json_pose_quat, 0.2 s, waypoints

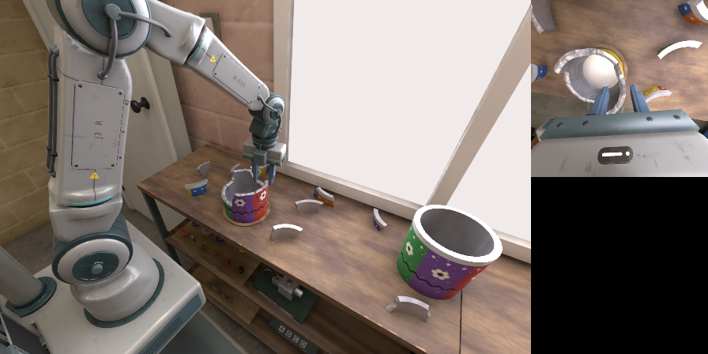R 479 -73 145, -2 6 -100, 30 -95 -6, 38. Camera 35 -432 579, 63 50 -60, 61 -80 -2
{"arm": {"position": [0.479, -0.073, 0.145], "rotation": [0.030, -0.988, -0.151, 0.007], "gripper": 0.038}}

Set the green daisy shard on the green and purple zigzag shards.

{"arm": {"position": [0.490, -0.051, 0.171], "rotation": [0.025, -0.989, -0.149, 0.012]}}
